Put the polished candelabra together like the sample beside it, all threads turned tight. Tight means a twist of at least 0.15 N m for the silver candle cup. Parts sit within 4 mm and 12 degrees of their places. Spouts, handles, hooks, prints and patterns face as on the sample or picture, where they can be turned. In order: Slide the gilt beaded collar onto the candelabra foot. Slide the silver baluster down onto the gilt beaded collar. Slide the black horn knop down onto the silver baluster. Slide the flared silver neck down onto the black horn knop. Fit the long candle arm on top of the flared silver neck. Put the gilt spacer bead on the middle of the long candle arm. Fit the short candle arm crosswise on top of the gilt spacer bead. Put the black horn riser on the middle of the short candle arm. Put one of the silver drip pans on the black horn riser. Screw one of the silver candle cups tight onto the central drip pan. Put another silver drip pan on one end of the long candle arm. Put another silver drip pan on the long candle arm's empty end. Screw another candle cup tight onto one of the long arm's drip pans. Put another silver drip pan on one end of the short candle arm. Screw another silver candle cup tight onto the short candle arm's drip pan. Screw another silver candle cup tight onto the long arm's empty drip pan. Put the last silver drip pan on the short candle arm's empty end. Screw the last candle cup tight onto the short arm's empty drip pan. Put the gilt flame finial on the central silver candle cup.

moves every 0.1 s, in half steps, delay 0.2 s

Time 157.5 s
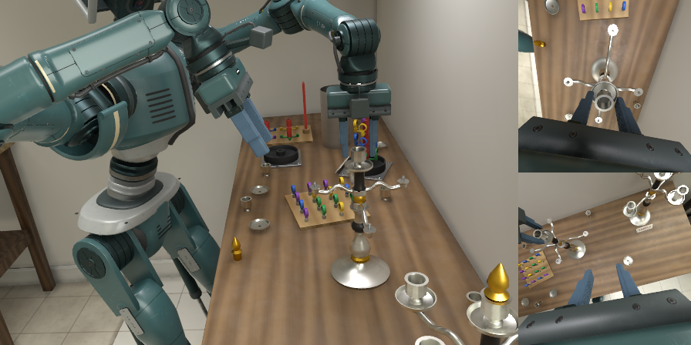C525 R496567416542591495488500401042e409538385 L538594460500600500599500487039e515532532

hold
hold
hold
hold
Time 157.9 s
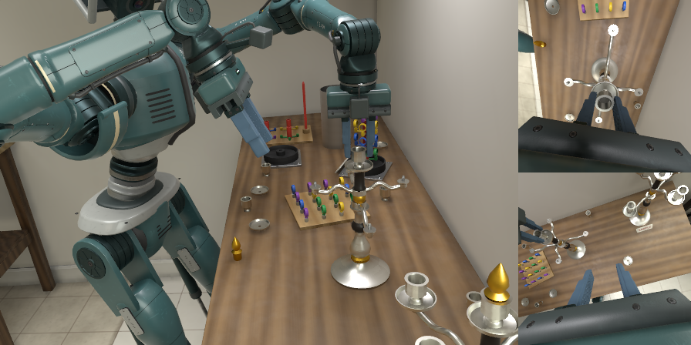C525 R496567416542591495488500401042e409538385 L537594460500600500599500487029e515532532

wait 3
L502500500500524500500
L502500500500568500500
L502500500500596500500
L502500500500604500500
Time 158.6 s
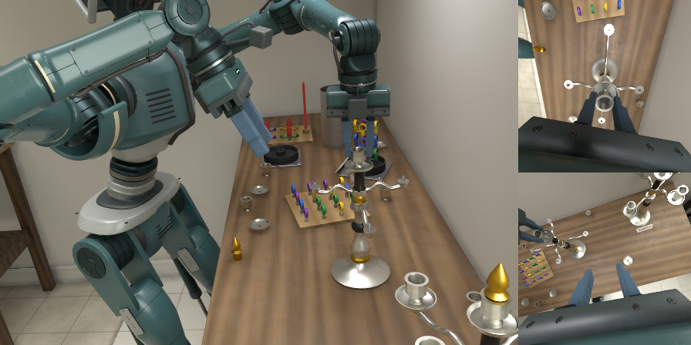C525 R496567416542591495488500401042e409538385 L537594460500600500593500464029e516533532

L502500500500606500500
L502500500500606502500
L500500500500606502500
L500500502502604500500
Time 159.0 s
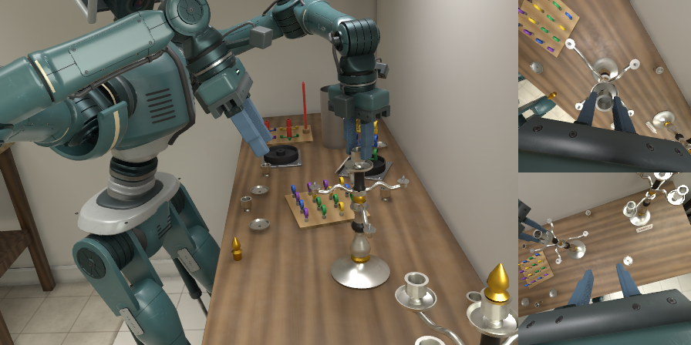C525 R496567416542591495488500401042e409538385 L538594460500600500539500408029e517536533

L500500502502606500500
L500500502502606502500
L500500502502604502500
L500500502502604500500
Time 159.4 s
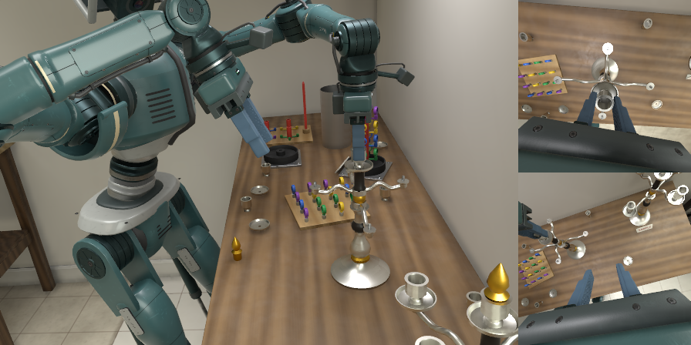C525 R496567416542591495488500401042e409538385 L538594460500600500460500408029e518539533

L502500502500606500500e500502500
L502500502500606500500
L502500502502604500500
L502500504502604500500
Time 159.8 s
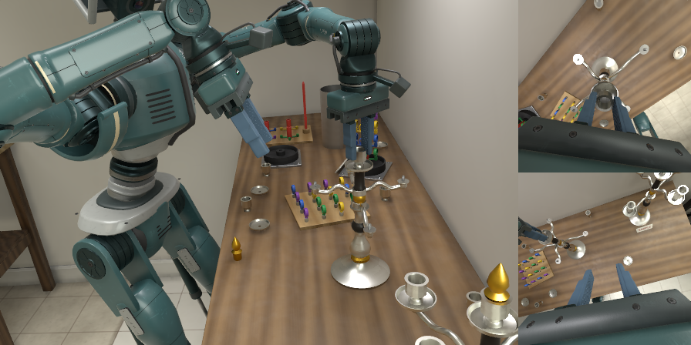C525 R496568416542591495488500401042e409538385 L537594460500600500406500465029e518540533

L502500504500606500500
L502500504500606502500
L502500502502604502500
L502500502502604502500
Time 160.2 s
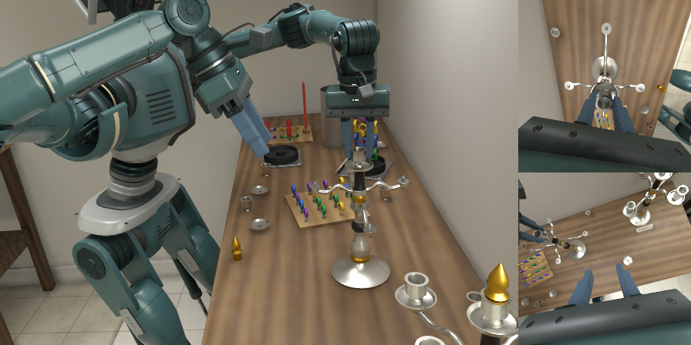C525 R496567416542591495488500401042e409538385 L537594460500600499410500543029e519542534

L502500502502604502500
L502500504502606502500
L502500504502606502500
L502500502502604502500
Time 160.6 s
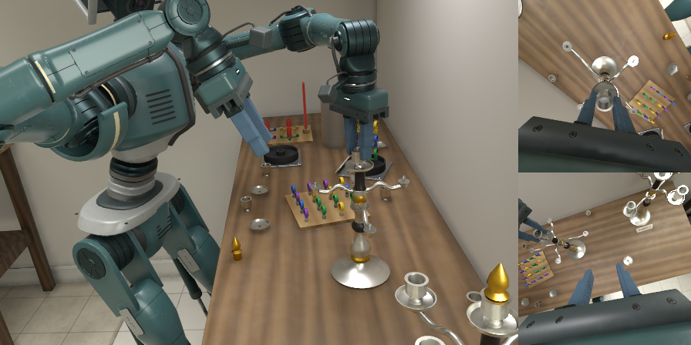C525 R496567416542591495488500401042e409538385 L537594460500600499469501595029e520544534

L502500502502604500500
L502500502502606500500
L504500502502606500500
L504500502502604500500
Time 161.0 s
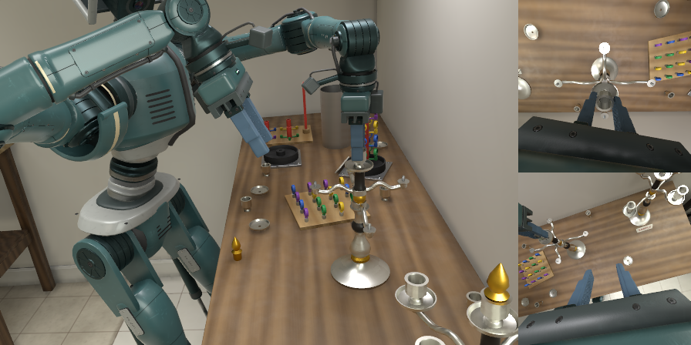C525 R496567416542591495488500401042e409538385 L537594460500600499547501588029e520546534

L504500502502580498500
L504500500502538498500
L504498500
hold
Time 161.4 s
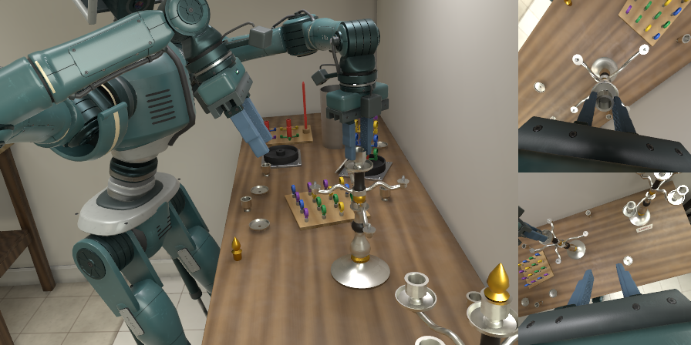C525 R496567416542591495488500401042e409538385 L537594460499600499587501549029e520547534

hold
L504498500502500498511
hold
L502500500
hold
